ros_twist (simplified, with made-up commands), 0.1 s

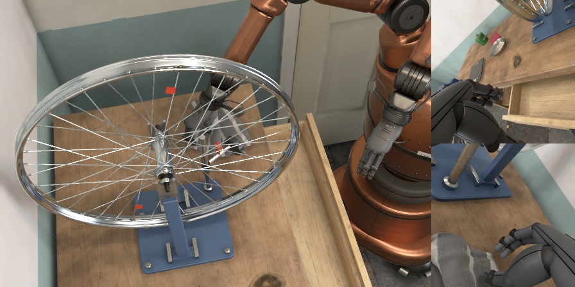R 522 -493 923, 0 4 -100, 91 -41 -1, 28, tips 13 19 105, 20 59 105, 5 60 105, -8 34 56. L 427 -42 1090, 0 0 -100, -100 0 0, 81, tips 13 10 103, 18 -89 104, 3 -89 105, -11 -90 102. Camera 1194 105 2245, -43 -35 -83, -57 82 -5

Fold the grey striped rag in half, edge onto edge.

right_twist: {linear: {x: 0.002, y: -0.004, z: -0.056}, angular: {x: 0.00, y: 0.00, z: 0.00}}
right_gripper: {position: 0.028}
right_thumb: {thumb_x: 0.000, thumb_y: 0.000, thumb_z: 0.000}
right_index: {index_x: 0.000, index_y: 0.000, index_z: 0.000}
right_middle: {middle_x: 0.000, middle_y: 0.000, middle_z: 0.000}
right_ring: {ring_x: 0.000, ring_y: 0.000, ring_z: 0.000}
left_twist: {linear: {x: 0.000, y: 0.000, z: 0.000}, angular: {x: 0.00, y: 0.00, z: 0.00}}
left_gripper: {position: 0.081}
left_thumb: {thumb_x: 0.000, thumb_y: 0.000, thumb_z: 0.000}
left_index: {index_x: 0.000, index_y: 0.000, index_z: 0.000}
left_middle: {middle_x: 0.000, middle_y: 0.000, middle_z: 0.000}
left_ring: {ring_x: 0.000, ring_y: 0.000, ring_z: 0.000}
